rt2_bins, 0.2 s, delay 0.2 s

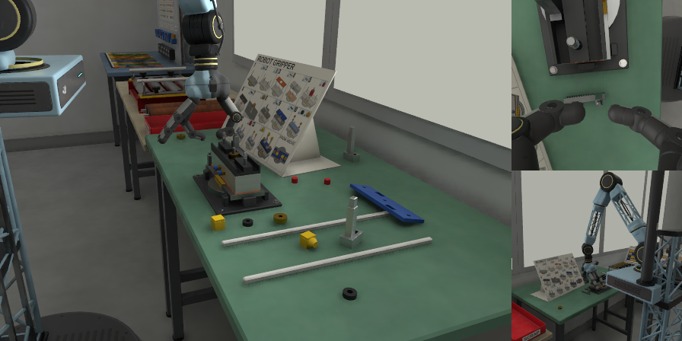R 491 73 89, 2 -16 -99, -100 0 -2, 26, tips 0 -26 158, 30 124 157, 0 24 160, -30 125 157. Base. Camera 371 -1009 423, 20 91 -36, 98 -21 1

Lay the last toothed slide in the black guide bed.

0 128 128 124 127 130 133 211 128 128 128 128 128 128 128 128 128 128 128 128 128 128 128
